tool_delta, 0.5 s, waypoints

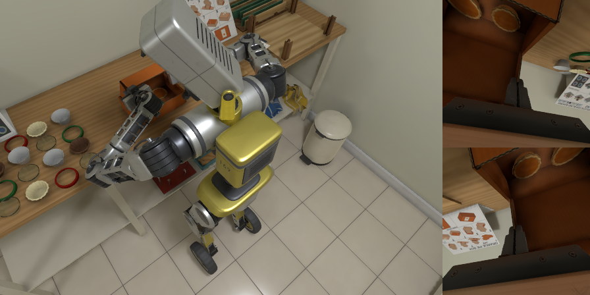R -201 840 949, -53 43 73, -82 -5 -57, 2. L -364 841 810, -63 43 64, -69 5 -72, 2. Base. Camera 1007, 1 84 55, 100 -2 0

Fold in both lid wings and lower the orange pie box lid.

R559491494493452496498 L560510494508451505516 B500500500
